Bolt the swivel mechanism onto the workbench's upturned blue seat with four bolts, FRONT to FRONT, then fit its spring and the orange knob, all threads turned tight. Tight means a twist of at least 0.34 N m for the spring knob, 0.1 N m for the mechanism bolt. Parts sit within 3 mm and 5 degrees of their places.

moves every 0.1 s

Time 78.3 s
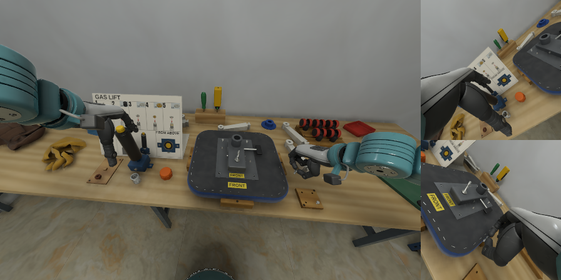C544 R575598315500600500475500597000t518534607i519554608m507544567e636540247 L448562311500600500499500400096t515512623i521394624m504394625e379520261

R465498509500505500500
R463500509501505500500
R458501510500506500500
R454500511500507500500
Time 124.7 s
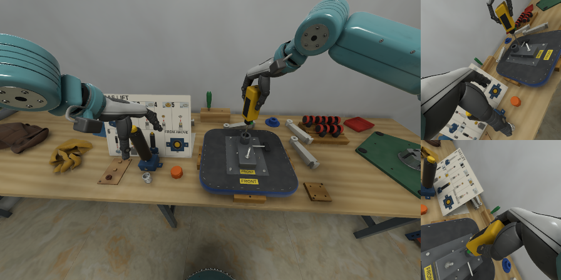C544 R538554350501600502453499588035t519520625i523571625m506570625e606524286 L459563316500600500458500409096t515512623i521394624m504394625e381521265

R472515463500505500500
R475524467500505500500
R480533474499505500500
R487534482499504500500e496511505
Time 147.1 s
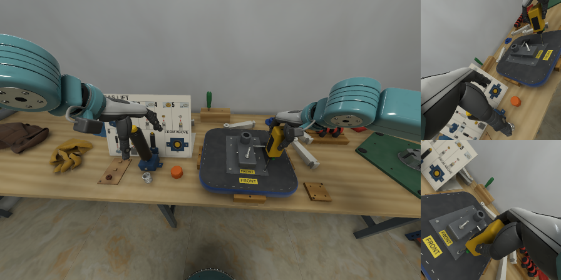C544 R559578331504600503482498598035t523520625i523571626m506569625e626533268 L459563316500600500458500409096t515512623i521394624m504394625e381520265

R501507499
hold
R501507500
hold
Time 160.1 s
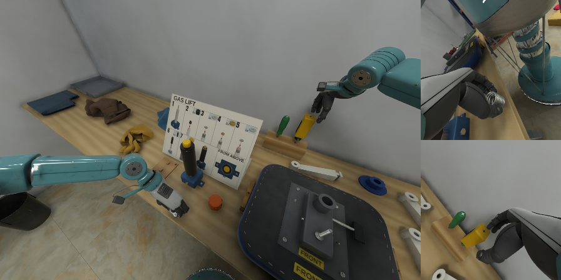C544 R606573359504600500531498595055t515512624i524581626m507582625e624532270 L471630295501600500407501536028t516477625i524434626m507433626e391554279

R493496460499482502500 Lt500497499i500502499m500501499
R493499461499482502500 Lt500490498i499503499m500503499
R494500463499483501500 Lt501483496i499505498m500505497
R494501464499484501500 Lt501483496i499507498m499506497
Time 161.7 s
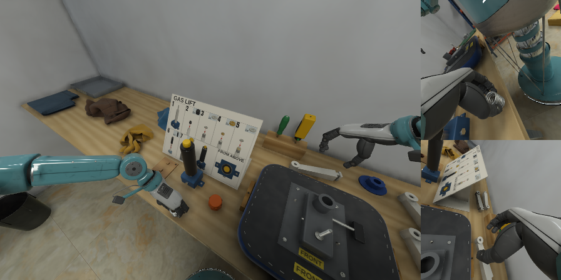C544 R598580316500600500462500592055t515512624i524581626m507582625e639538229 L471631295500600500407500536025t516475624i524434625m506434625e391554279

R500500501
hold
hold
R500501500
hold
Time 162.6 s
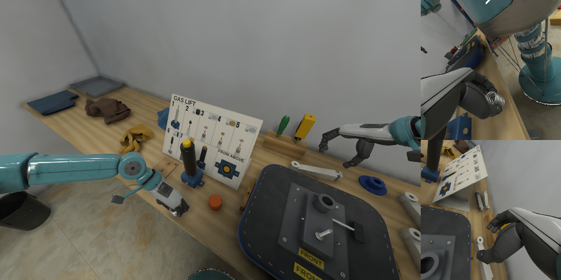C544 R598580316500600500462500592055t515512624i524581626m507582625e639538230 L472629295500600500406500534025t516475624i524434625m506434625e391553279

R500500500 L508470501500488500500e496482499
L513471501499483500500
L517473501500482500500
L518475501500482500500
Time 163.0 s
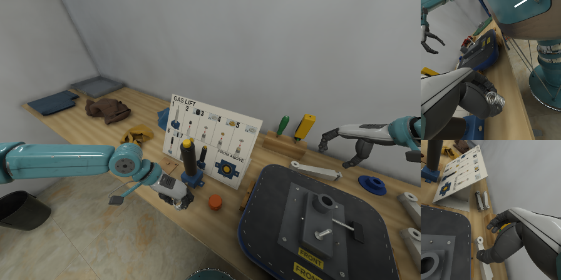C544 R598580317500600500462500592055t515512624i524581626m507582625e639538230 L478616296500600500401500510025t516475624i524434625m506434625e389546279

L519476502500482499500
L519476502499482499500
L519476502500482500500
L517478501500483500500t500484496i499509498m500507498
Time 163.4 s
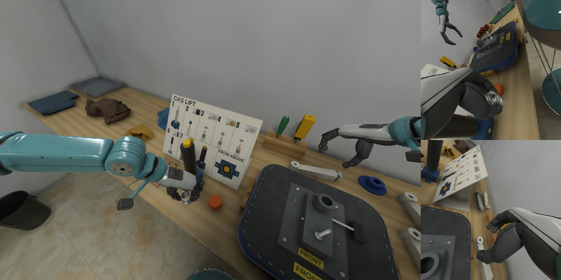C544 R598580317500600500462500592055t515512624i524581626m507582625e639538230 L485606297500600500401500485025t516475624i524434625m506434625e392542282

L511485501500489499500
hold
hold
hold
hold
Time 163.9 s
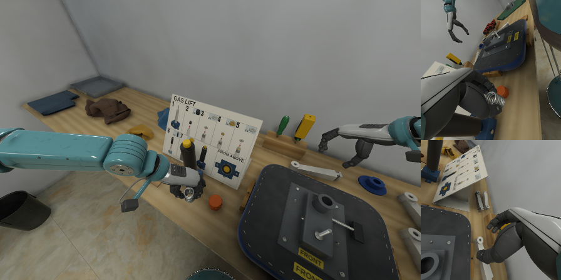C544 R598580317500600500462500592055t515512624i524581626m507582625e639538230 L487603297501600500402501478025t515475624i524435626m506434625e393541283

hold
B499500499
B495495494
B488485486
R502500499 L502499498500500501500 B479475475
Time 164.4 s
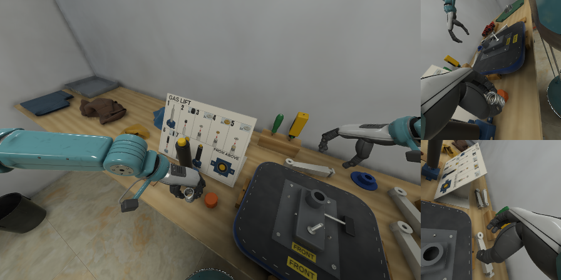C544 R598580316501600500462500592055t515512624i524581626m507582625e640538229 L488603296501600500402501478025t515475624i524435626m506434625e394541282

L504499498 B471467466
B465460459
B461456455
B459454453
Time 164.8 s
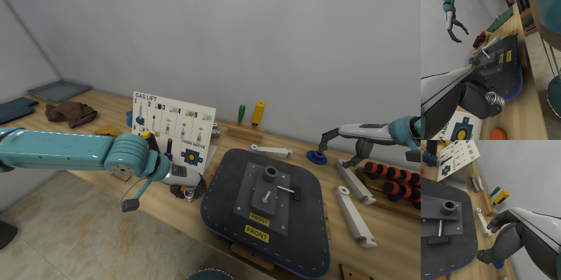C544 R598580317500600500462500592055t515512624i524581626m507582625e639538230 L487603297500600500402500478025t515475624i524435626m506434625e394541283

B459454453
B462457456
L499500500 B467463461
B473470468
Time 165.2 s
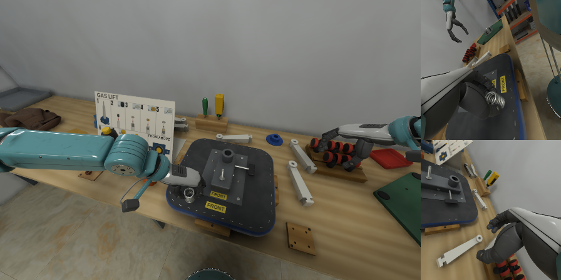C544 R598580317500600500462499592055t515512624i524581626m507582625e637538233 L487603297500600500402500478025t515475624i524435626m506434625e390541284

B481478477
B490488487
hold
Lt502484496i498509497
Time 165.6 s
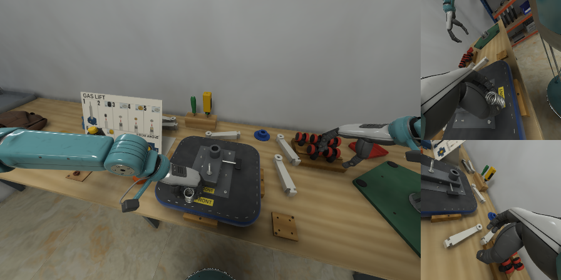C544 R598580317500600501462499592055t515512624i524581626m507582625e639538230 L487603297500600500402500478025t515475624i524435626m506434625e393541283

hold
hold
hold
hold
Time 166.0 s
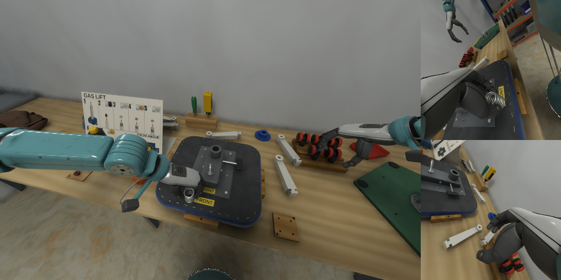C544 R598580317500600500462500592055t515512624i524581626m507582625e639538230 L487603297500600500402500478025t515475624i524435625m506434625e393541283

hold
L501486502500494500500
L504472505500488500500
L509466514500484500500
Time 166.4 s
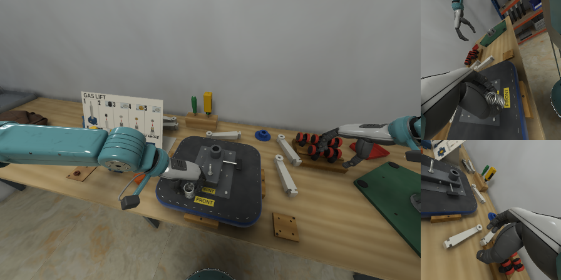C544 R598580317500600500462500592055t515512624i524581626m507582625e639538230 L488596298500600500405500468025t515475624i524435625m506434625e393539283

L515469523500482500500
L519479529500483500500
L520489530500484500500
L520496530500485500500e525495516
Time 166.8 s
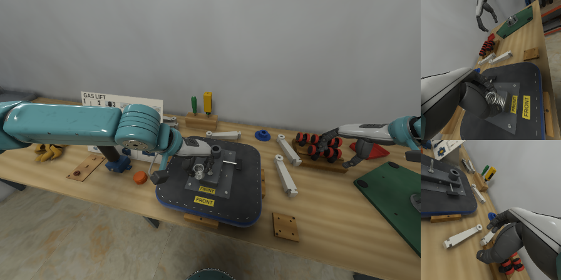C544 R598580317500600500462500592055t515512624i524581626m507582625e639538230 L496588310500600499416500446025t515475624i524435625m506434625e402534289

L520500530501485500500
L520503530501485500500
L518504527501487500500
L511503517501491500500
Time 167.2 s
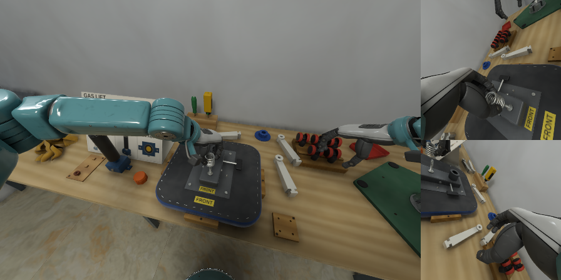C544 R598581317500600500462500592055t515512624i524581626m507582625e639538230 L504589322500600500428500430025t515475624i524435625m506434625e413535295

L504501507
L501500501
hold
hold
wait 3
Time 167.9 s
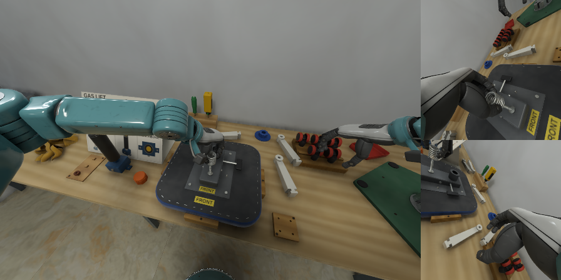C544 R598581317500600500462500592055t515512624i524581626m507582625e639538230 L504590323500600500430500429025t515475624i524435625m506434625e415535296

L498512500
L497524500499500500500
L497530500
L499529500e500515500
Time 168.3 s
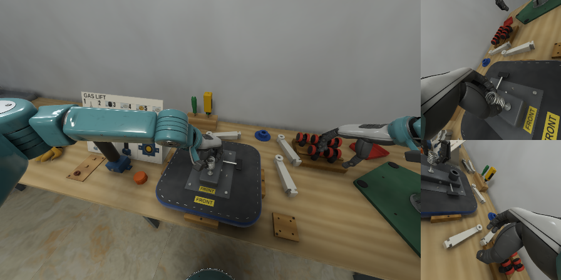C544 R598581317500600500462500592055t515512624i524581626m507582625e639538230 L504597323500600499430500429025t515475624i524435625m506434625e414540296

L500523500e500511500
L500516500e501508500
L500512500e501507500
L500511499e501506500
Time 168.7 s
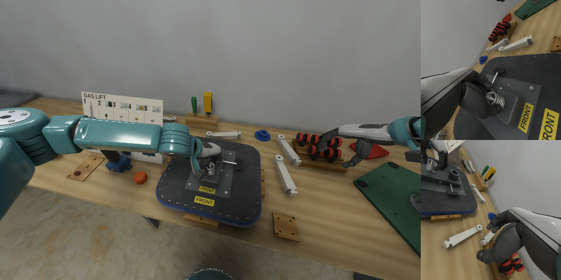C544 R598581317500600500462500592055t515512624i524581626m507582625e639538230 L503605323500600499430500429025t515475624i524435625m506434625e415544296

L500507500
L500502500
hold
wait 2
Lt501492499i499504499m500503499
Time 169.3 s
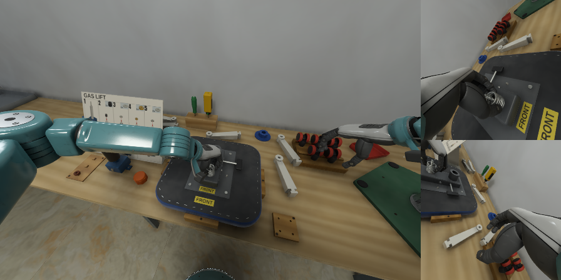C544 R598580317500600500462500592055t515512624i524581626m507582625e639538230 L504607322500600500430500429025t515475624i524435625m506434625e415545296

Lt500499500i500501500m500501500
Lt500501500i500499500m500499500
Lt500501500i500498500m500498500
Lt500501500i500498500m500497500
Lt500502500i500497500m500497500
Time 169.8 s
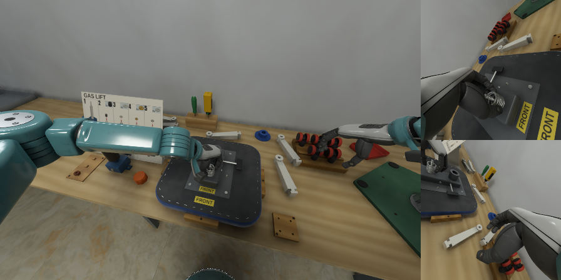C544 R598581317500600500462500592055t515512624i524581626m507582625e639538230 L504607322500600500430500429030t515477625i524432625m506432625e415545296

Lt500504500i500495500m500495500
Lt500502500
Li500497500
hold
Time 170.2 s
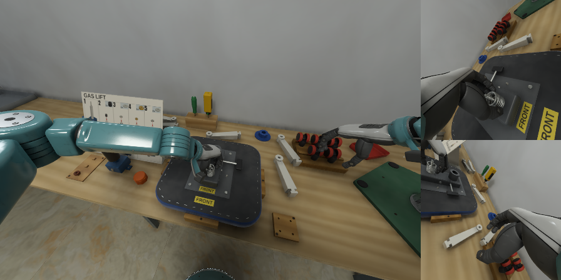C544 R598581317500600500462500592055t515512624i524581626m507582625e639538230 L504607322500600500430500429037t515480625i524428625m506428625e415545296

L500499500t500504500i500495500m500495500
L500497500t500506500i500493500m500493500
L500490500
L500481500i500497500
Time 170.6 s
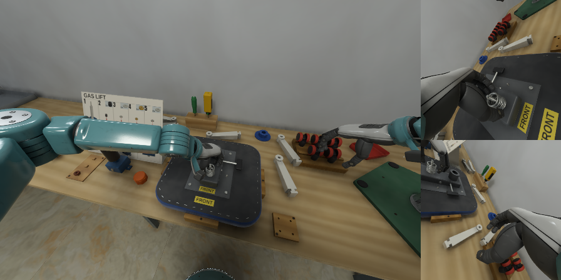C544 R598581317500600500462500592055t515512624i524581626m507582625e639538230 L504604322500600500430500429049t515485625i524421625m506421626e415544296

L497474501500499500500
L493472501500498500500
L480480502500495500500
L463492504500491500500e470493485
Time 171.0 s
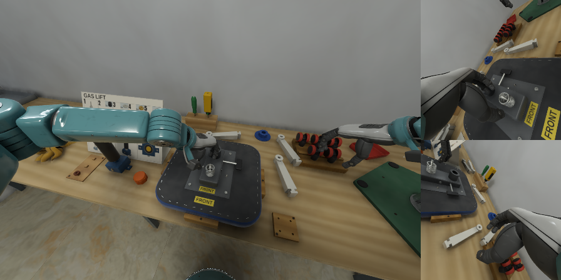C544 R598581317500600500462500592055t515512624i524581626m507582625e639538230 L498595323500600500434500425050t515486625i524421626m506421625e410538295

L449503505500488500500t500505500i500495500m500495500e461499478
L445508505500487500500t500510500i500490500m500490500e460503474
L451510505500488500500t500511500i500490500m500490500e466505475
L461509504500490501500i500493500
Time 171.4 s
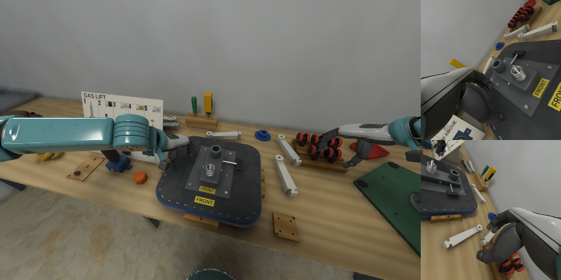C544 R598580317500600500462500592055t515512624i524581626m507582625e639538230 L477598325501600500448500415069t515495625i524411626m506411626e395539285

L465508503499491501500
L461509504499491500500
L459509504500491500500
L463508504500491500500
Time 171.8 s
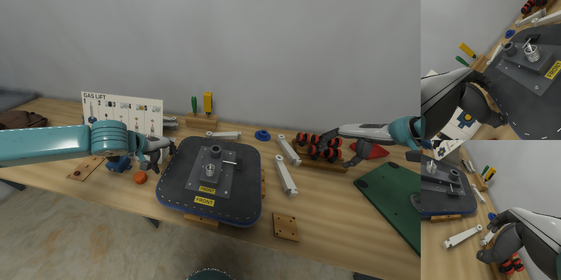C544 R598580317500600500462500592055t515512624i524581626m507582625e639538230 L461601327500600500459500409073t515497625i524409626m506410625e386541275

L466508504500491500500
L462510504500490501500e485500479
L456514504500489501500
L452518505500488500500
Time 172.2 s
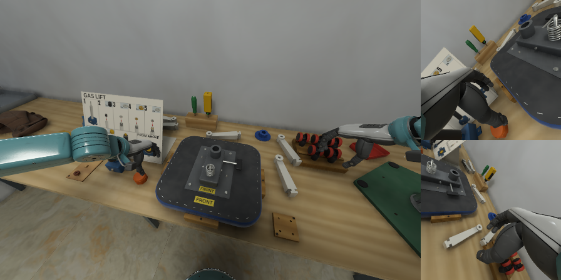C544 R598580317500600500462500592055t515512624i524581626m507582625e639538230 L444606328500600499473500404073t515497625i524409626m506410625e379542266

L453525505500488500500
L457533505500487500500
L467535503500488501500
L481531501500491501500
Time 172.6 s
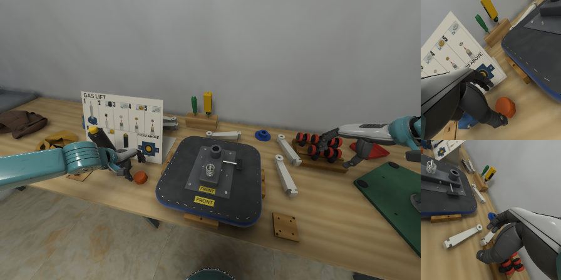C544 R598580317500600500462500592055t515512624i524581626m507582625e639538230 L428619330500600499491499400073t515497625i524409626m506410625e375546258

L493521501500495500500
L499511501500497500500
hold
L500500500
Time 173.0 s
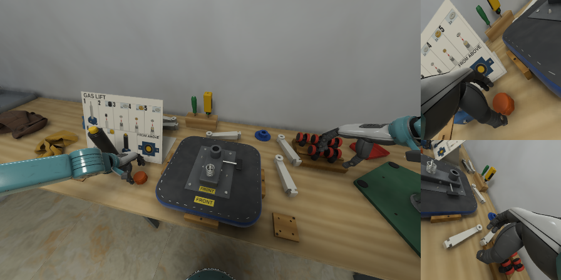C544 R598580317500600500462500592055t515512624i524581626m507582625e639538230 L427623330500600499495499400073t515497625i524409626m506410625e376548259

hold
hold
L500500500
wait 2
L500505500501500500500
L501509500
L501513500e502502504
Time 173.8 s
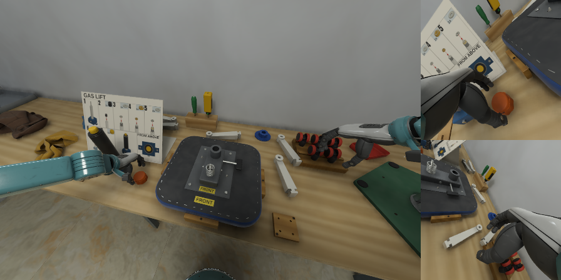C544 R598580317500600500462500592055t515512624i524581626m507582625e639538230 L427625330500600500495500400073t515497625i524409626m506410625e376549259

L501514501
L500515501
L499515500t500499500i500502500m500503500
L500510500t500496500i500504500m500505500
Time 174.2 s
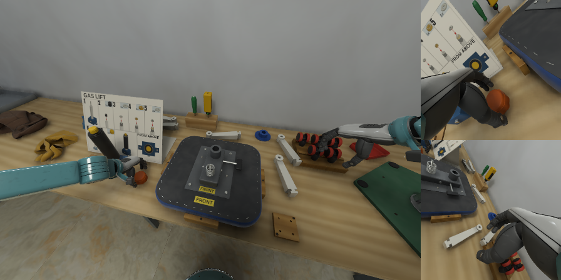C544 R598580317500600500462500592055t515512624i524581626m507582625e639538230 L427631330500600500494500400072t515497625i524410626m506410625e377551261

L500505500
Lt500496500i500504500m500505500
L500501501t500496500i500504500m500505500
Li500504500m500505500
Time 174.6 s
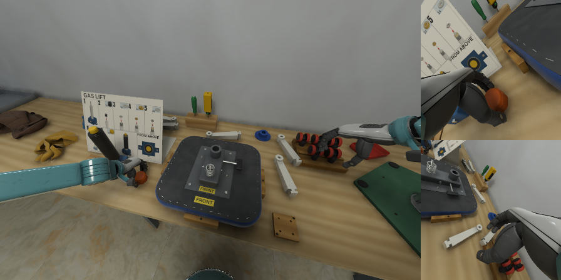C544 R598580317500600500462500592055t515512624i524581626m507582625e639538230 L427633331500600500494500400062t515493625i524415626m506417626e377551261

L500500501t500496500i500504500m500505500
Li500504500m500505500
Lt500496500i500505500m500505500
Lt500496500i500505500m500505500
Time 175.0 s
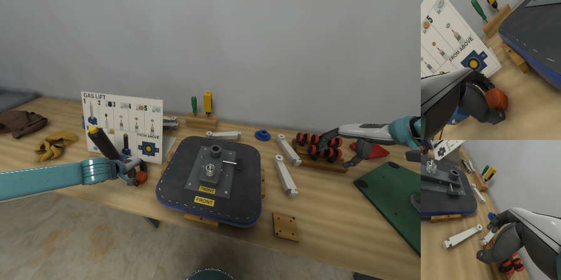C544 R598580317500600500462500592055t515512624i524581626m507582625e639538230 L427633331500600500494500400053t515489625i524420626m506423626e377551262

Lt500496500i500505500m500505500
Lt500501500i500506500m501500500
Li500506500
Lt500494500i500502500m500504499
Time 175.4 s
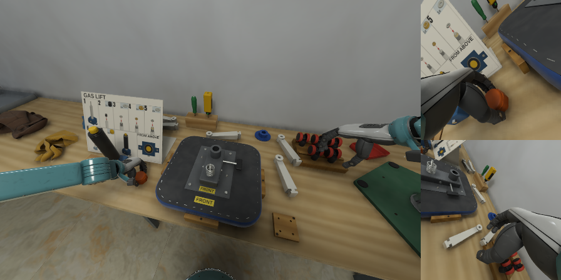C544 R598580317500600500462500592055t515512624i524581626m507582625e639538230 L427633331500600500494500400051t515490625i524425626m507424626e377551262

L500493500t501482498i499505499m500509498
L501480500500498500500t502472495i499510497m499513496
L502465500500494500500t502472494i499512497m499513496
L503454500500490500500t502471494i499515497m499515495
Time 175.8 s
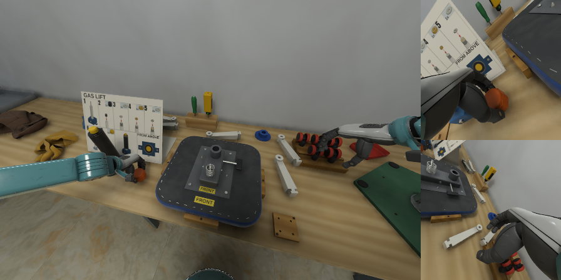C544 R598580317500600500462500592055t515512624i524581626m507582625e639538230 L427625331500600500498500400047t515487624i524425625m506425625e376549260

L506449499500487500500t502472494e499482502
L511449499500487500500
L517451498500487500500i498514497
L523454497500486500500
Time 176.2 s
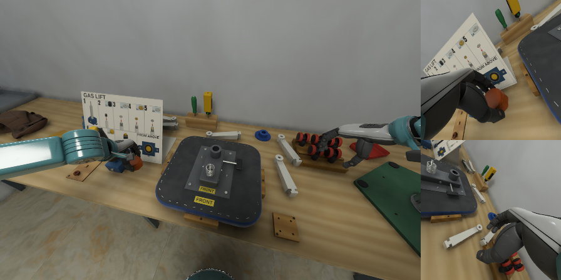C544 R598580317500600500462500592055t515512624i524581626m507582625e639538230 L431604330500600501517501401046t515487624i524425625m506426625e377542263

L530459497500486500500
L538466496499487500500
L543476496499487500500e534488542
L544485495500487500500e538490541
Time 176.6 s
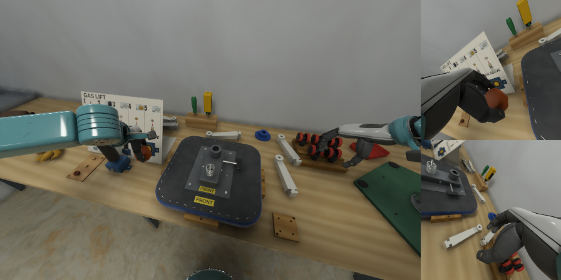C544 R598580317500600500462500592055t515512624i524581626m507582625e639538230 L444590329501600500534500406046t515487624i524425625m506426625e387537277

L540492495500489501500
L533497496500491500500
L532500497500492500500e534498524
L538501496499491500500e542487525
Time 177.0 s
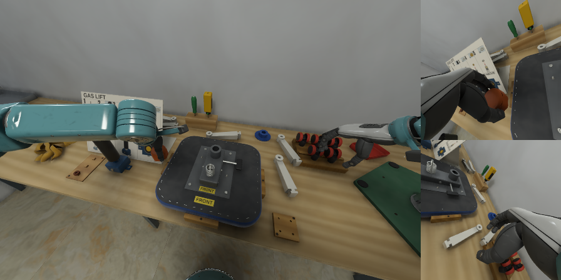C544 R598580317500600500462500592055t515512624i524581626m507582625e639538230 L461587327500600501549501413046t515487624i524425625m506426625e402536290

L540500496499490500500e546480523
L534499496500491500500e539480516
L533500496500492500500e542482513
L539501496500490500500e550476511
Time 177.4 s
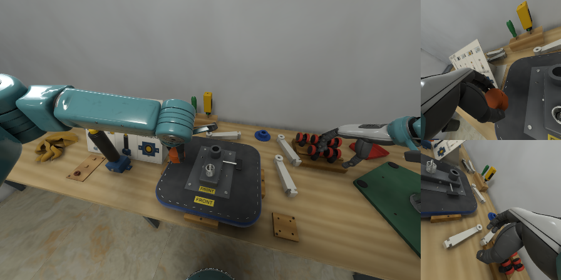C544 R598581317500600500462500592055t515512624i524581626m507582625e639538230 L477588325500600500560500420046t515487624i524425625m506426625e421528298

L547502495500488500500e560475508
L551501495501487500500e562487505
L546505494500488499500e555503503
L537509495500490499500
